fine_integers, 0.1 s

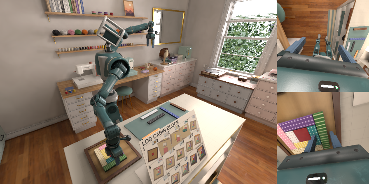R -140 -691 891, -1 1 -100, 22 -98 -1, 45. L 513 117 1385, 0 0 -100, 0 -100 0, 110. Base. Camera -212 -1173 1555, 37 81 -45, 91 -41 0
-13995,-69129,89072,-31162,-3452,97,4488,51292,11685,138538,31415,-1,20,11000,0,0,0

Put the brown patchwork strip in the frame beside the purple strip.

-11840,-68238,90372,-31228,-2772,95,4571,51300,11704,138533,31412,4,19,11000,23,-1,0
